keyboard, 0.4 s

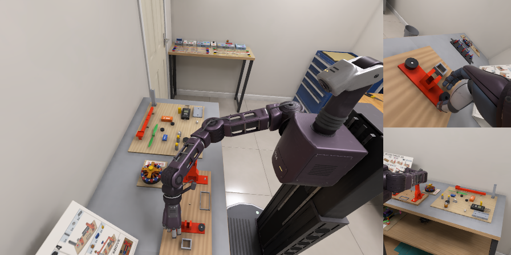R -26 718 248, -1 100 -1, 7 -1 -100, 33, tips 10 14 105, 20 59 105, 5 59 105, -8 34 55, -18 33 50. Base. Camera 1614, 3 66 75, 100 -4 0

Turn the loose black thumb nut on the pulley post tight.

> a12 w20 x5 thumb 1 1 0 B 0 0 0.1
